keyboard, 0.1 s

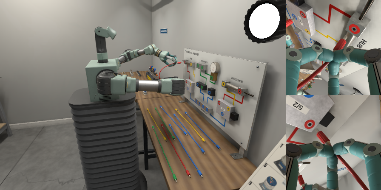R 261 391 1282, 65 14 74, -76 20 62, 0, tips 0 -7 133, 8 2 136, -7 2 136. L 262 237 1335, 81 42 -41, 59 -51 63, 0, tips 0 7 134, 8 -3 133, -8 -4 134. Base. Camera 610, -1 35 93, 100 4 0

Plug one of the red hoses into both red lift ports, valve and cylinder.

R> z28 L> z22
